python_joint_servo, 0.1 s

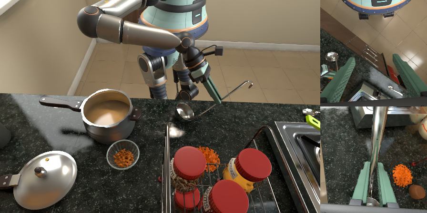R joints 76 79 -88 124 -130 47 33, 490 -296 995, 69 15 -71, 39 -90 18, 14. L joints 137 5 -88 87 -43 97 -94, 282 -41 1258, 0 0 -100, 0 100 0, 80. Torso joints 391. Camera 660 -771 1480, -44 47 -76, 70 72 4
right.servo_j([1.331, 1.386, -1.539, 2.172, -2.278, 0.816, 0.570])
right.gripper.move(0.014)
left.servo_j([2.393, 0.090, -1.530, 1.523, -0.752, 1.697, -1.634])
left.gripper.move(0.080)
torso.move(0.391)

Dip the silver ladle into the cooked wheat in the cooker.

right.servo_j([1.283, 1.498, -1.532, 2.192, -2.354, 0.613, 0.663])
right.gripper.move(0.000)
